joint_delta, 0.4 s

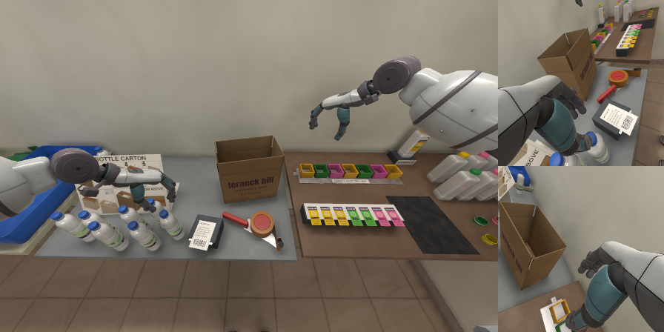R joints 79 63 -59 105 84 -66 -2, 692 -301 1163, 1 -1 -100, 77 64 0, 85, tips 21 5 153, 34 110 155, 9 111 155. L joints 88 87 -94 126 97 -43 -9, 454 315 1017, -19 -13 -97, -72 70 4, 44, tips 22 -26 153, 34 -90 155, 9 -91 155. Torso joints 551. Base. Head 0 46. Camera 133 0 1532, 70 0 -72, 0 -100 0

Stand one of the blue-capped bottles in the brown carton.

R501499500498500499501501t499500500i500500500m500500500 L491531505550426521394499t500500500i500500500m501500500 B500500500 E501500
